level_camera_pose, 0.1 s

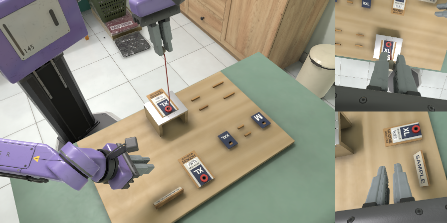R -85 594 268, 55 76 34, 52 0 -86, 13. L -30 387 478, 12 97 -21, -86 0 -51, 15. Camera 1568, -4 80 59, 100 5 0
R479648317555576534552500414013 L493597369512597479414500449015

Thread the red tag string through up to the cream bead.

L493597369512597479414500449008
